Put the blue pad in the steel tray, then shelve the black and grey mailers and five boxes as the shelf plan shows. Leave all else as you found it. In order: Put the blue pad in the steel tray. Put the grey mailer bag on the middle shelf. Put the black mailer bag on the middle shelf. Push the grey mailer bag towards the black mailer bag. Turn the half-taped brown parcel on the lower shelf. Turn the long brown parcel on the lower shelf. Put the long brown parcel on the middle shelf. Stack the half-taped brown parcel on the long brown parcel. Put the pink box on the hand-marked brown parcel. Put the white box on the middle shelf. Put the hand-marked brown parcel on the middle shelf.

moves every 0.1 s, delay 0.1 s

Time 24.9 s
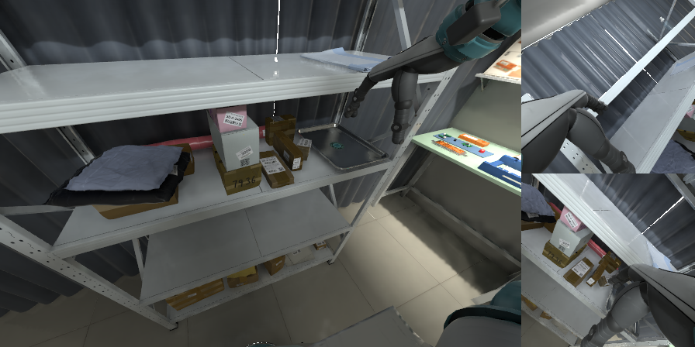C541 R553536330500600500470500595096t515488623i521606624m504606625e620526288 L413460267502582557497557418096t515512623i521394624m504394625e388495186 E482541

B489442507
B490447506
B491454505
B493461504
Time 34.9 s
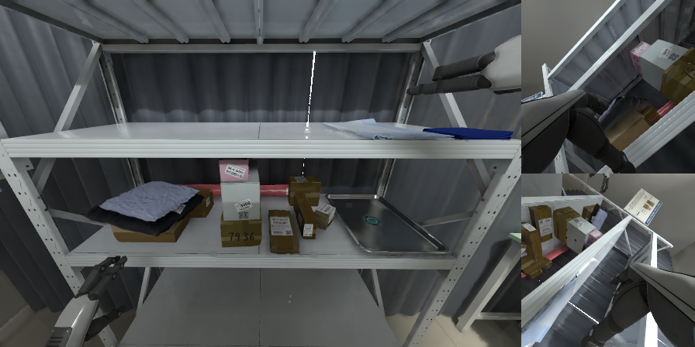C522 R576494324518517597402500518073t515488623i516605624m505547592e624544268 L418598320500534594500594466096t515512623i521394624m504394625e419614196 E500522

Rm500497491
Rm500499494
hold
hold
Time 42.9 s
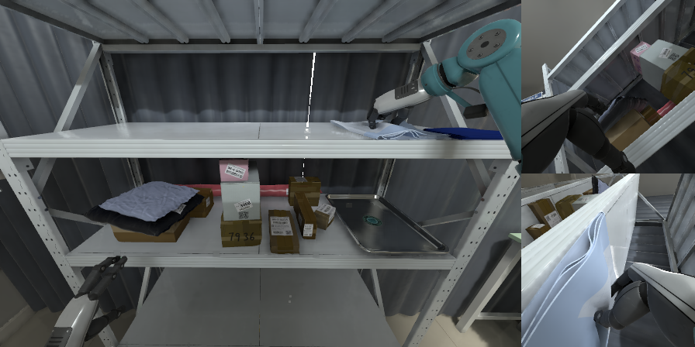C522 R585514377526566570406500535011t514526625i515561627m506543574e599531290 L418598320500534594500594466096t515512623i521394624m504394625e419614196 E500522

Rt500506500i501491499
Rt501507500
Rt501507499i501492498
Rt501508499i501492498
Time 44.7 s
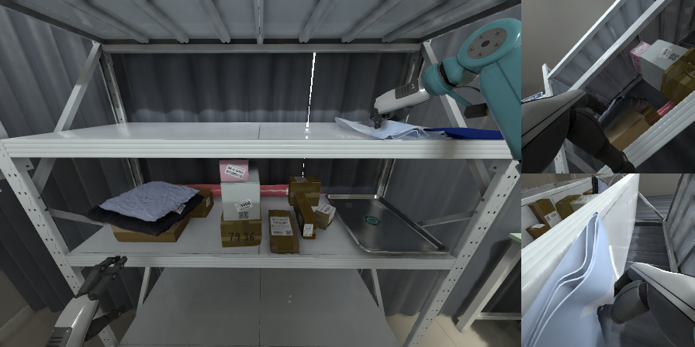C522 R585513377526567570406500535000t514535625i517551626m506543565e599531290 L418598320500534594500594466096t515512623i521394624m504394625e419614196 E500522

R500481491504500498500
R500475487505499498500m500501499
R499476480507498498500
R500481471508497498500
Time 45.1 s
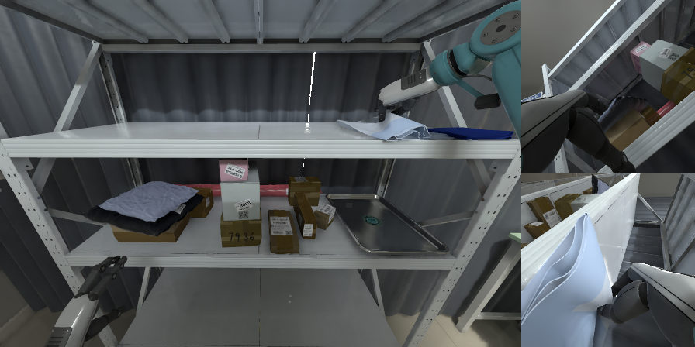C522 R585507374528562573406501535000t514535625i517551626m506545563e599529289 L418598320500534594500594466096t515512623i521394624m504394625e419614196 E500522

R501489459509496498500
R501495446511494498500
R501499439512493497500
R501501436511492497500
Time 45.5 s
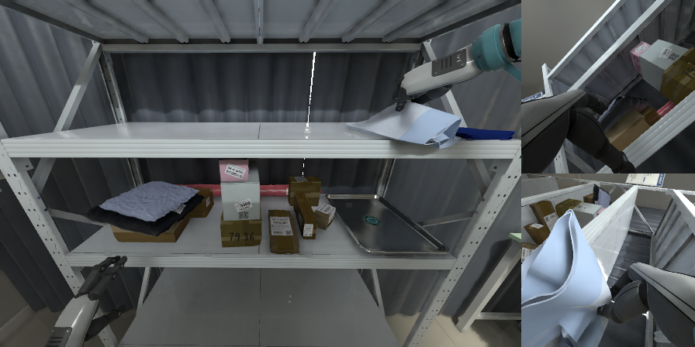C522 R585501358525550583405499530000t514535625i517551626m506545563e610536283 L418598320500534594500594466096t515512623i521394624m504394625e419614196 E500522

R500501436511491498500
R500502435511491498500
R502504437511492498500
R504509442510492498500
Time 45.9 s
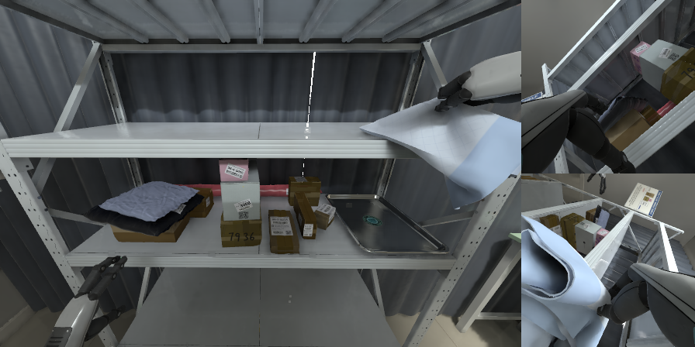C522 R585500332517534592402499519000t514535624i517551626m506545563e623546269 L418598320500534594500594466096t515512623i521394624m504394625e419614196 E500522

R505515451508493498500e517527462
R506522461507494498500e505536480
R510530472505495499500e493547499
R514538481503497499500e484554510
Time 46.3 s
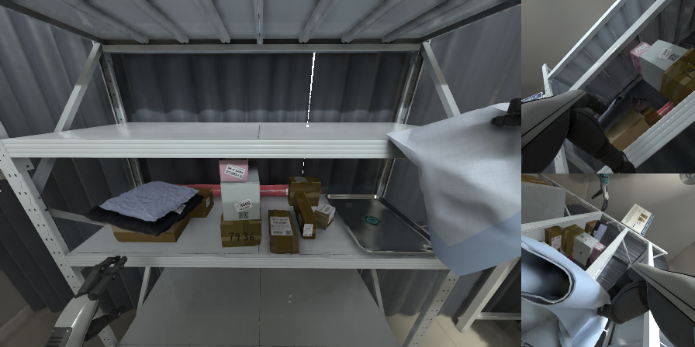C522 R586505311509521597400500509000t514536624i517551626m506545563e630558255 L418598320500534594500594466096t515512623i521394624m504394625e419614196 E500522

R518546488502499500500
R519552494
R520556499e472559490
R521559501499500500500e473557474
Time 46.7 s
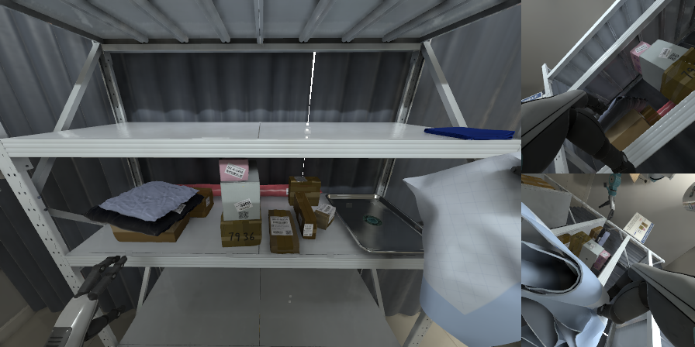C522 R592523305506516598400500507000t514536624i517551626m506545563e621581258 L418597320500534594500594466096t515512623i521394624m504394625e419614196 E500522

R522561501e473552463
R522560502e470545464
R521557508498501500500
R519555517497502500500
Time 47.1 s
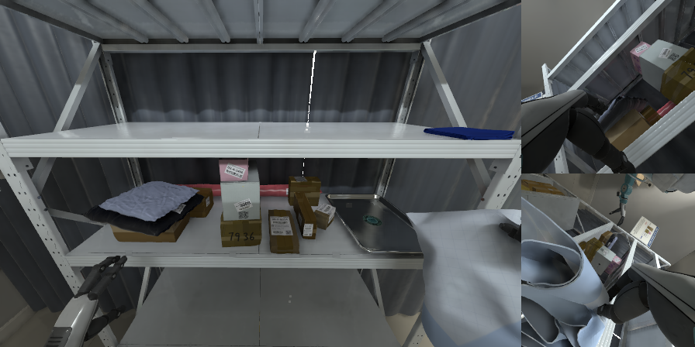C522 R601548305506516598400500506000t514536624i517551626m506545563e608603246 L418597320500534594500594466096t515512623i521394624m504394625e419614196 E500522

R516548530495503500500
R511538543494505501500
R506525553493506501500
R502512560492507501500e502490527
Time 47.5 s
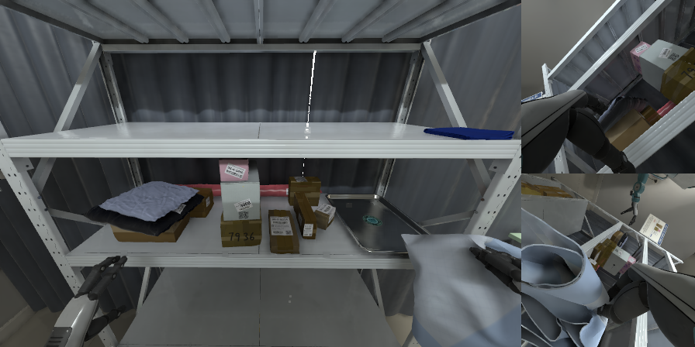C522 R608568317510522597401499510000t514536624i517551626m506545563e599612243 L418597320500534594500594466096t515512623i521394624m504394625e419614196 E500522

R500503563492507501500e505484536
R498499565492508502500e505480539
R498498566492508502500e504477540
R498497566492508502500e501473542
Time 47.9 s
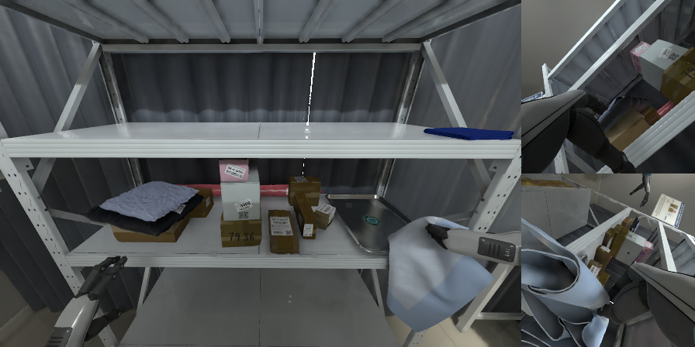C522 R609573342518533593402499519000t514535624i517551626m506545563e600606255 L418598320500534594500594466096t515512623i521394624m504394625e419614196 E500522

R498499564492508502500e497471543
R498502562492507502500e494469542
R499506555492506502500e492470537
R501510543492505502500
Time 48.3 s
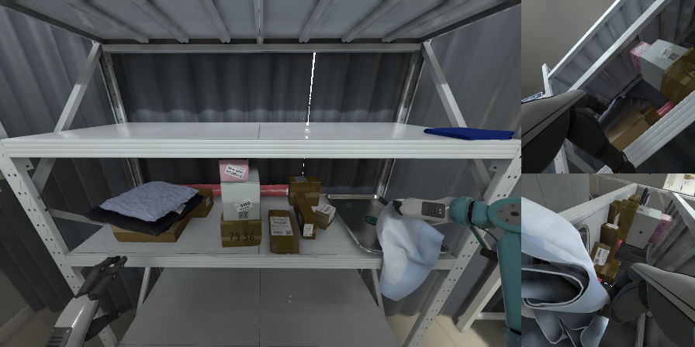C522 R608574369526545585404499529000t514535624i517551626m506545563e599595273 L418598320500534594500594466096t515512623i521394624m504394625e419614196 E500522

R501515532492504502500
R502519523492503502500
R502521518493502503500
R503524513493501503500
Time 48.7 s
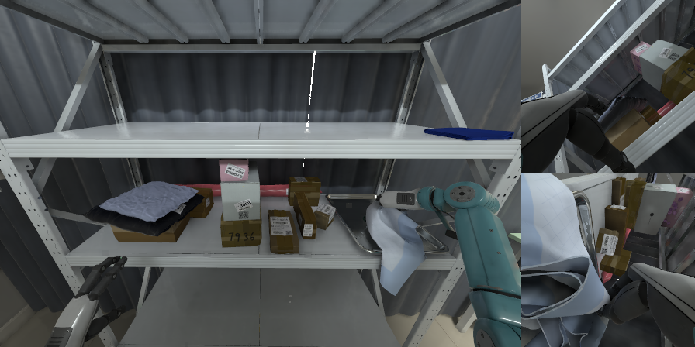C522 R609581383529556578406500534000t514535625i517551626m506545563e596586282 L418598320500534594500594466096t515512623i521394624m504394625e419614196 E500522

R503525510493501503500
R503526508493501503500
R502524507493500502500
R502521505494500502500
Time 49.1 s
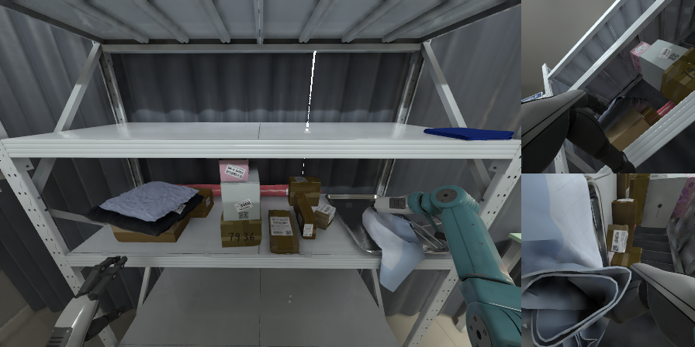C522 R610592387527565571406500535000t513535624i517551626m506545563e595582286 L418598320500534594500594466096t515512623i521394624m504394625e419614196 E500522

R501515503496500501500
hold
hold
hold
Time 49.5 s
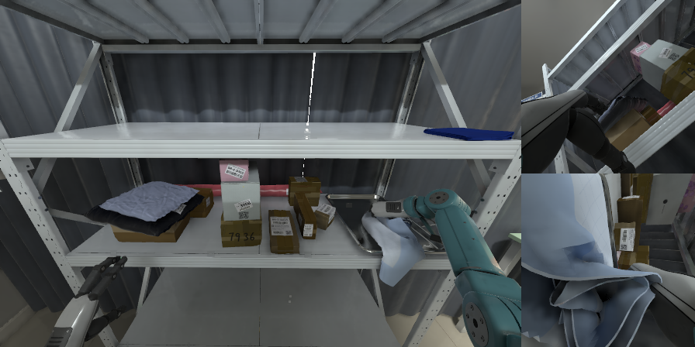C522 R610598389526569568406500535000t513535624i517551626m506545563e595579287 L418598320500534594500594466096t515512623i521394624m504394625e419614196 E500522

Ri508463477
hold
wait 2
B502497502
B508489509
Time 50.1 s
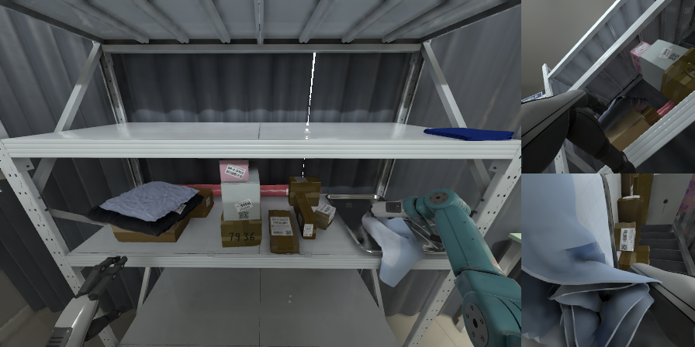C522 R610598389526569568406500535000t513535624i517551626m506545563e595579287 L418598320500534594500594466096t515512623i521394624m504394625e419614196 E500522

B517477519
B526465528
R503504503 B531458533
B532458534
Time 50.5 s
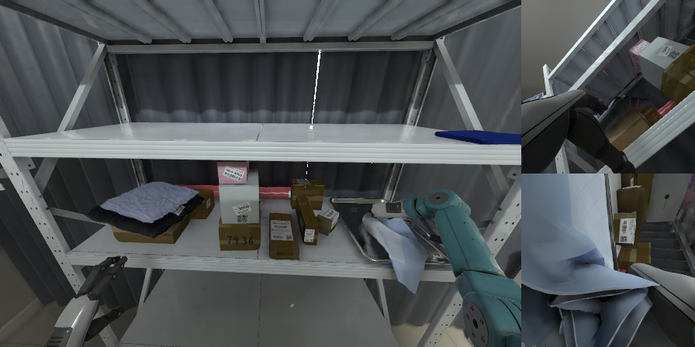C522 R610598389526569568406501535000t513535624i517551626m506545563e595579288 L419598320500534594500594466096t515512623i521394624m504394625e419614197 E500522

B529463530
B522471523
B512483514
hold
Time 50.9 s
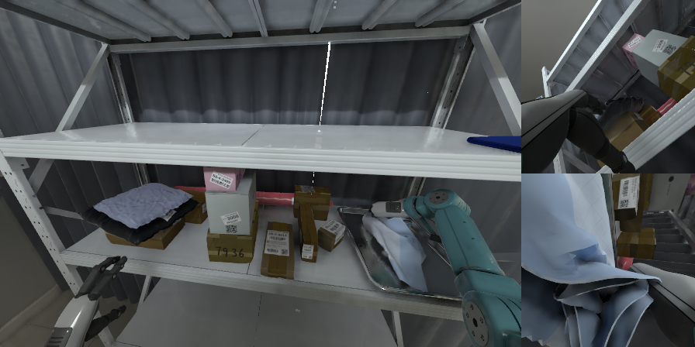C522 R610598389526569567406500535000t513535624i517551626m506545563e595578287 L418598320500534594500594466096t515512623i521394624m504394625e419614196 E500522

hold
hold
hold
hold
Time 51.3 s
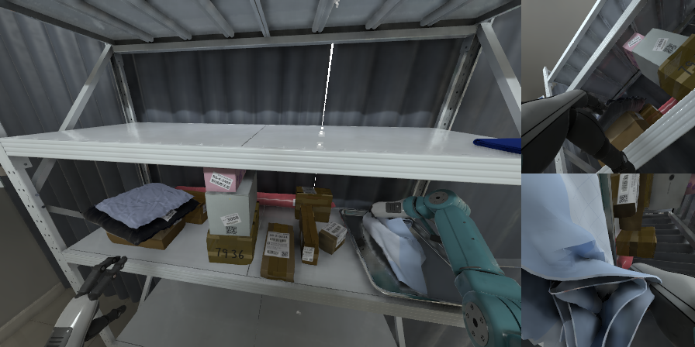C522 R610598389526569567406501535000t513535624i517551626m506545563e595579288 L419598320500534594500594466096t515512623i521394624m504394625e419614197 E500522

hold
hold
hold
hold
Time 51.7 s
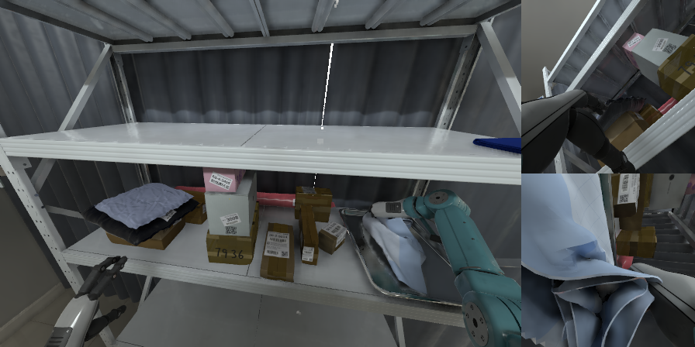C522 R610598389526569567406501535000t513535624i517551626m506545563e595579288 L418598320500534594500594466096t515512623i521394624m504394625e419614196 E500522

hold
R500500500
Rt505526488i505474486m500499502
Rt503501498i500504499m500499506
Rt502481500i498524501m500499510
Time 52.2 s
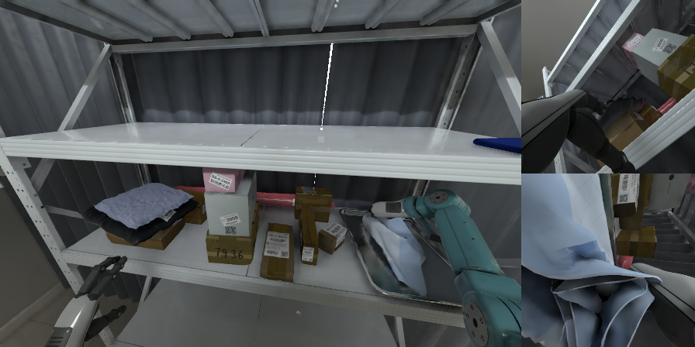C522 R610598389526569567406500535000t513535624i517551626m506545564e595579287 L418598320500534594500594466096t515512623i521394624m504394625e419614196 E500522

Rt502477500i498526500m500499509
Rt502476501i498528499m500498504
Rt502482499i500516498m500500502
Ri500510498
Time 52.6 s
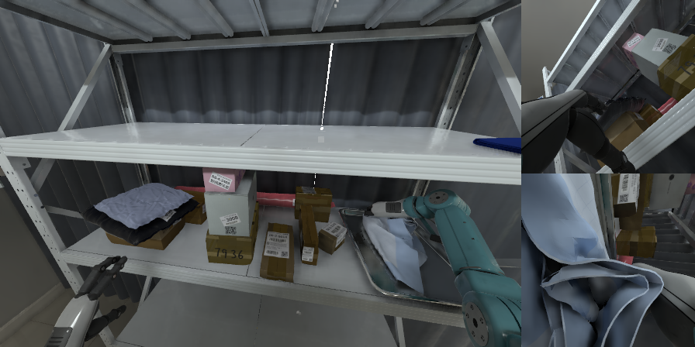C522 R610598389526569567406501535032t514514624i515579625m506543573e595579287 L418598320500534594500594466096t515512623i521394624m504394625e419614196 E500522

Ri500501500
Rt501508500i500495501
Rt501524499i501481500m500500498
Rt502537494i503470494m500500497
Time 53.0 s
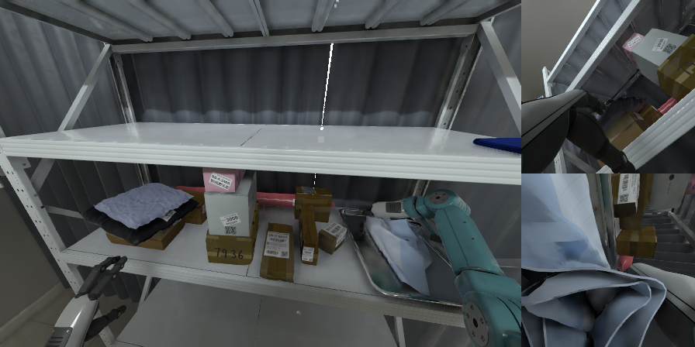C522 R610598389526569567406501535037t515510623i515581625m506543574e595579287 L418598320500534594500594466096t515512623i521394624m504394625e419614196 E500522

Rt503536491i504468491m500500497
R500494500t503523493i503480493m500500497
R500487499t501507499i500495500m500500497
R500482498t500500502i499501502m500500497
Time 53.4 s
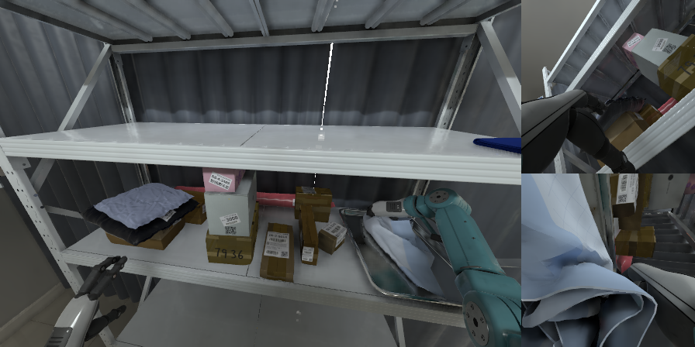C522 R610597389526569567406500535000t517539620i518557621m506544570e595578287 L418598320500534594500594466096t515512623i521394624m504394625e419614196 E500522

R499481498t499498502i498503502m500500497
R499480497501500500500m500500497
R499481495502500499500t499498501i499502501m500500497
R499480489505499498500t500498501i500502501m500501498
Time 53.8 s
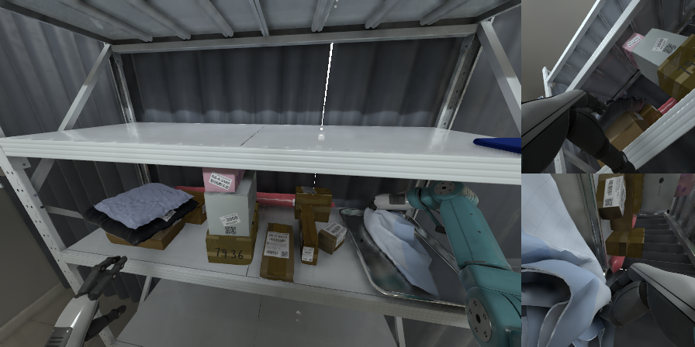C522 R610589388526569568406500535000t516537622i516560623m507544566e596577288 L418598320500534594500594466096t515512623i521394624m504394625e419614196 E500522

R497479483509499497500t500497501i500502501m500501500
R495479473513498496500i500502501m500500503
R492481463516498495500t499493501i499504501m500499506
R491488452516497495500t499488501i499509501e502545460
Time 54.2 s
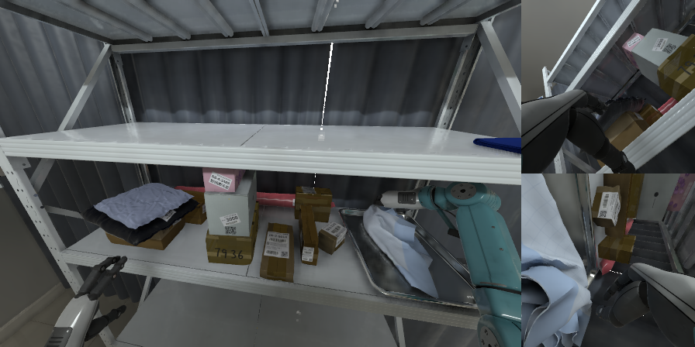C522 R608580379528557578406500534005t516534623i516563625m507544567e598585282 L418598320500534594500594466096t515512623i521394624m504394625e419614196 E500522

R490495444514497496500t500483501i500514500e499544455
R489500440513497496500t500485501i500513500m500500502e497541451
R488502440512496496500m500500502e494537450
R489503445510496497500m500500503e491530454
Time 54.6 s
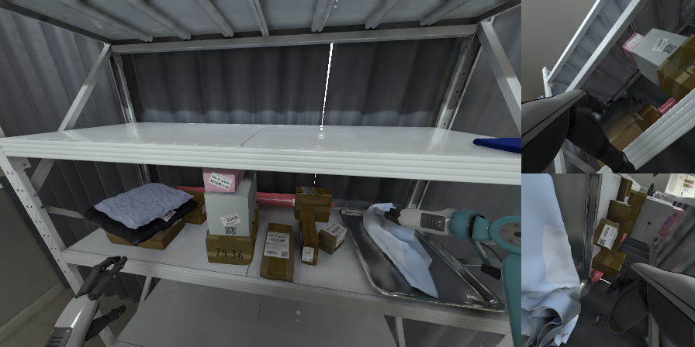C522 R604577356528538588405500530028t515517625i515577625m507543571e598603264 L418598320500534594500594466096t515512623i521394624m504394625e419614196 E500522

R491503452508497498500e490523460
R494503465506498498500
R496502478504499499500
R498501490
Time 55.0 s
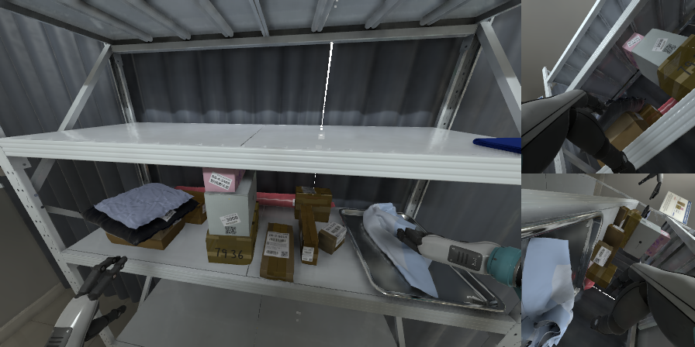C522 R600577339525527593404500526032t515514625i515579625m507543574e594613247 L418598320500534594500594466096t515512623i521394624m504394625e419614196 E500522

hold
hold
hold
R500500500 B498502499
B490507495
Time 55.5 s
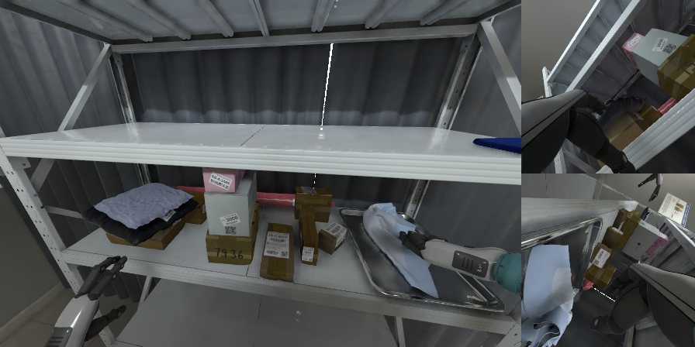C522 R600577337525526593404500526032t515514625i515579625m507543574e593614245 L418598320500534594500594466096t515512623i521394624m504394625e419614196 E500522

B479514489
B467522483
B459529478
B453533475
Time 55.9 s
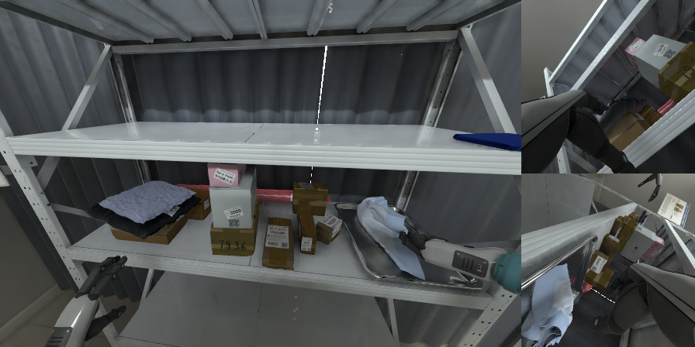C522 R600577337525526593403500526032t515514625i515579625m507543574e594614247 L418598320500534594500594466096t515512623i521394624m504394625e420614198 E500522

B451534474
B452533474
B456531476
B462527480
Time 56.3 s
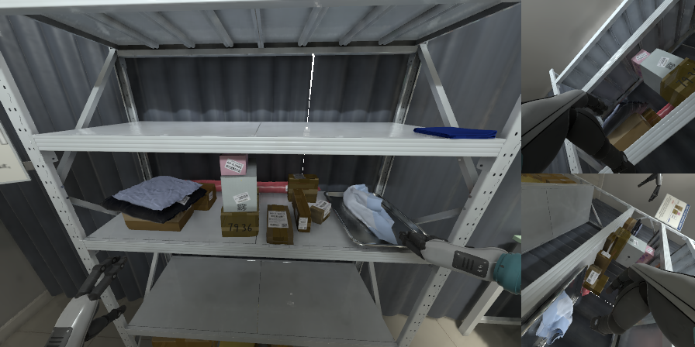C522 R600577337525526593403500526032t515514625i515579625m507543574e595614248 L418598320500534594500594466096t515512623i521394624m504394625e421614198 E500522

B471520485
B482512490
hold
hold
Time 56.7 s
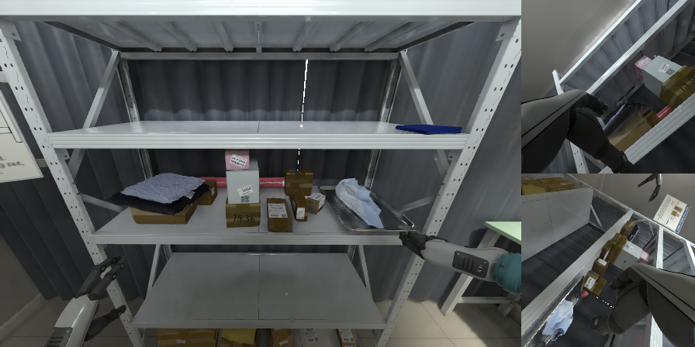C522 R600577337525526593404500526032t515514625i515579625m507543574e594614246 L418598320500534594500594466096t515512623i521394624m504394625e420614197 E500522

hold
hold
hold
hold
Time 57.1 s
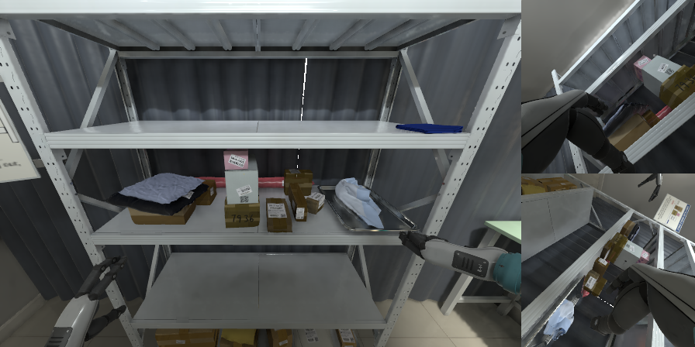C522 R600577337525526593404500526032t515514625i515579625m507543574e593614245 L418598320500534594500594466096t515512623i521394624m504394625e419614196 E500522

hold
hold
Lt500504499i500495498m500498499
Lt497512494i500486493m500491495
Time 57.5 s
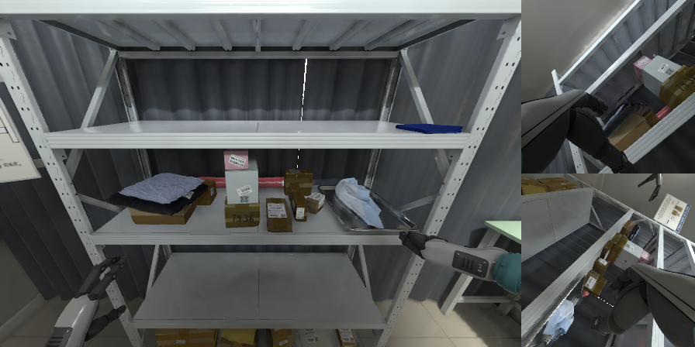C522 R600577337525526593404500526032t515514625i515579625m507543574e593614245 L418598320500534594500594466096t515512623i521394624m504394625e419614196 E500522

Lt501519488i500483489m500484490
Lt502519486i500481485m500484488
Lt501513489m500485488
Lt500507494i500492492m500490492
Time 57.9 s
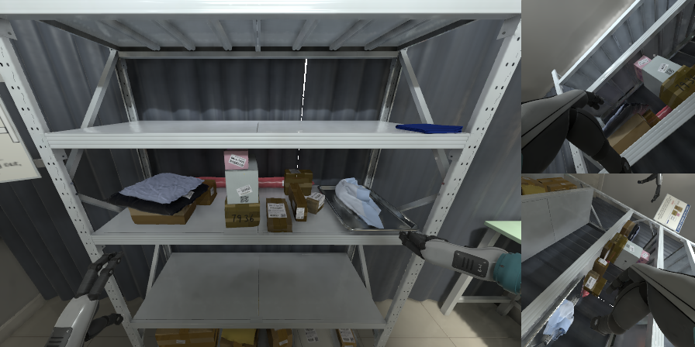C522 R600577337525526593404500526032t515514625i515579625m507543574e593614245 L418598320500534594500594466096t516532611i521376612m504378615e419614196 E500522

Lt497503497
Lt499501498m500497498
L500499501t500497502i500503503m500503503
L498493507t501491507i500509508m500510508
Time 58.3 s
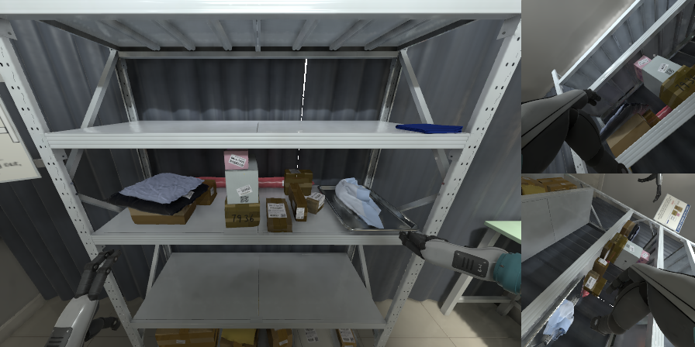C522 R600577337525526593404500526032t515514625i515579625m507543574e593614245 L418598320500534594500594466096t514536607i521371607m504370609e419614196 E500522

L495486514t501489509i500512510m500512510
L491477524501499499500t500490508i500513510m500512509
L488469532t500493505i500514509m500512508
L486462538501499499500t500495503i500514508m500513507
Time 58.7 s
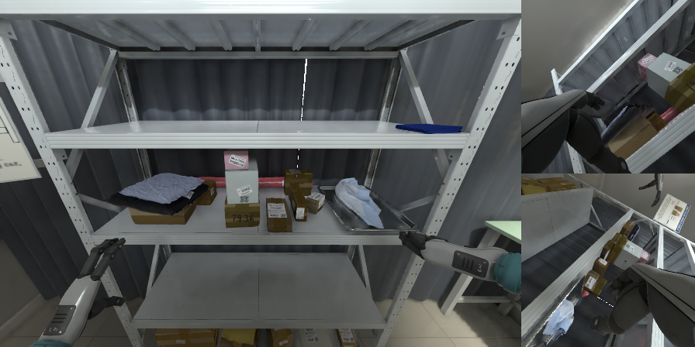C522 R600577337525526593404500526032t515514625i515579625m507543574e593614245 L416591328500534594501594466096t515525616i521383618m504383619e415616203 E500522

L485459541501498498500t500496502i500515506m500513505
L485457543t500496502i500513503m500512502
L486457544500498499500t500494503i500510501m500511500
L486459546499498499500t500492504i500510500m500512500
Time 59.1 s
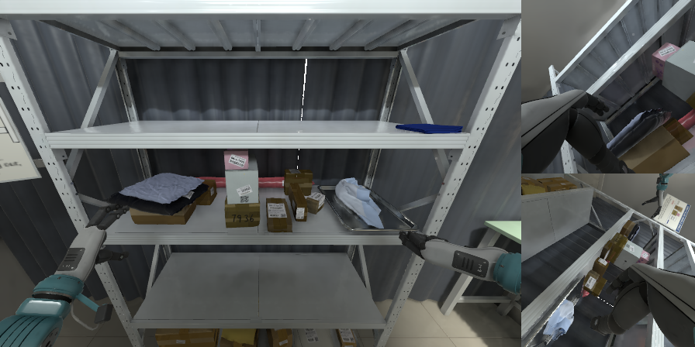C522 R600577337525526593404500526032t515514625i515579625m507543574e593614245 L410573345499533594503594467096t515519619i521402626m504399625e406616226 E500522

L487462548498498498500t500491504i500504500m500506500
L489465551497499499500t500490503i500505500m500506500
L491469554496499499500t500490502m500504500
L494476558495499500500t500492501
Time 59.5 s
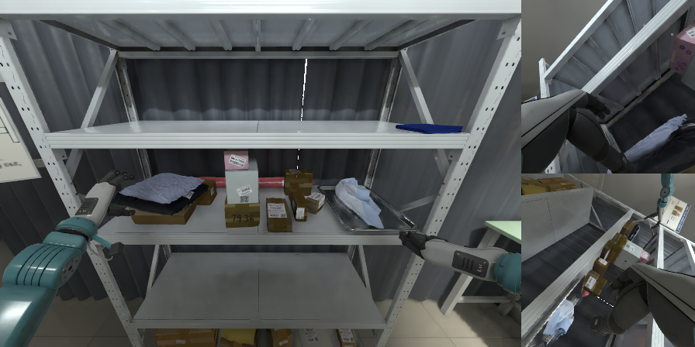C522 R600577337525526593404500526032t515514625i515579625m507543574e593614245 L404558365497536593506593464084t515508624i521409625m504408625e398607251 E500522

L497484561494499500500t500494500
L501491562492499501500t500495500
L505495562491499501500t500495500
L508497556490499502500t500498500i500501500
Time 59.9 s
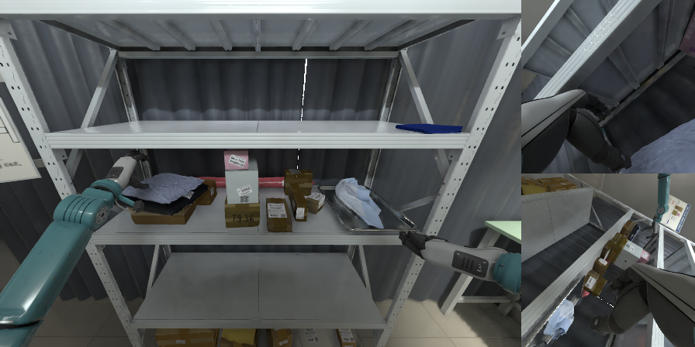C522 R600577337525526593404500526032t515514625i515579625m507543574e593614244 L403552390496545589506589455074t515500624i521410625m504411625e399593273 E500522

L509497548490499502500t500492501i500506500m500503500
L508498534492500502500t500497500i500501500m500500501
L506500521494500502500t500493500i500503500m500502500
L504501510t500501500i500497500m500499500
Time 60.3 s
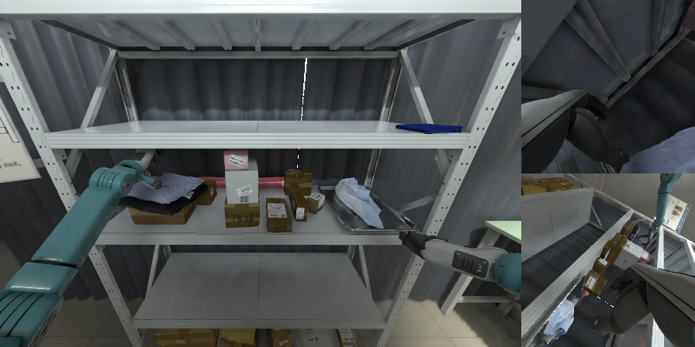C522 R600577337525526593404500526032t515514625i515579625m507543574e593614244 L406551407494556583505583444067t515494625i521413625m504412626e405577289 E500522

L502501504499500500500t500502500
hold
Lm500499500
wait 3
L501500501
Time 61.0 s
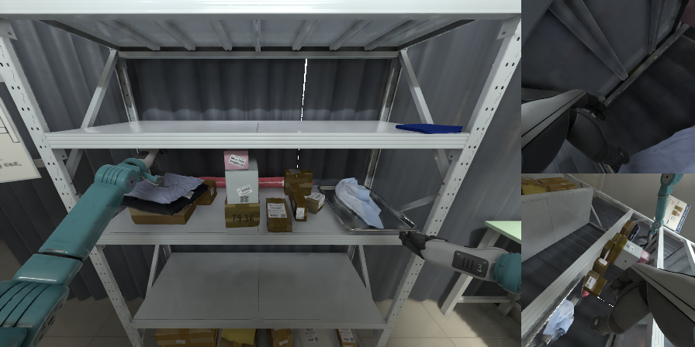C522 R600577337525526593404500526032t515514625i515579625m507543574e593614245 L406552409493557582505582443069t515495625i521411625m504411625e407575291 E500522

hold
hold
hold
L502505504500501500500
L504511509
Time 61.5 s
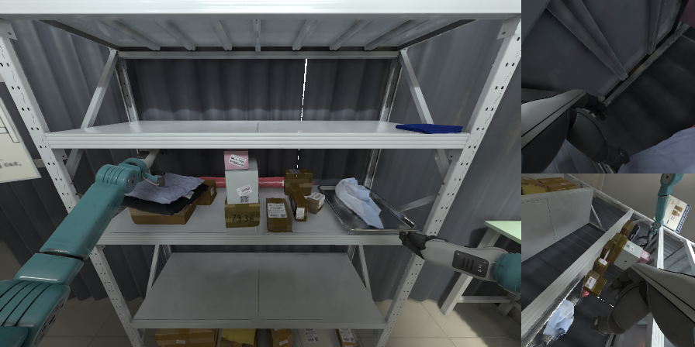C522 R600577337525526593404500526032t515514625i515579625m507543574e593614245 L407552410494557582504582443069t515495625i521411625m504411625e407574291 E500522

L506517512500501500500
L507520512500501500500
L504519508500501500500
L501515503
